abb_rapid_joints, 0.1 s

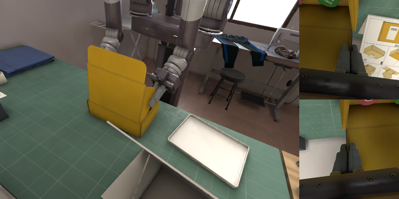R joints -7 36 45 103 -5 -58 -2, 509 -122 902, 80 16 -58, -21 98 -2, 7. L joints -7 44 31 113 -3 -61 -2, 506 120 902, 79 -15 -59, 20 98 2, 7. Torso joints 763. Base. Camera 887 267 1233, -73 -29 -62, -45 89 12
T_ROB_R: MoveAbsJ [-6.5,36.3,44.8,102.9,-4.7,-58.2,-1.7], vmax, fine, tool0;
T_ROB_R: g_MoveTo 6.8;
T_ROB_L: MoveAbsJ [-7.4,44.1,31.1,112.6,-3.3,-61.5,-1.7], vmax, fine, tool0;
T_ROB_L: g_MoveTo 6.7;
Set_torso [763.4];
Set_base [0.0,0.0,0.0];

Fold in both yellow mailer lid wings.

T_ROB_R: MoveAbsJ [-16.2,41.3,47.0,101.0,13.5,-70.5,2.5], vmax, fine, tool0;
T_ROB_R: g_MoveTo 0.0;
T_ROB_L: MoveAbsJ [-17.0,50.6,30.9,112.4,14.3,-74.3,4.3], vmax, fine, tool0;
T_ROB_L: g_MoveTo 0.0;
Set_torso [760.8];
Set_base [-0.2,-0.2,0.0];
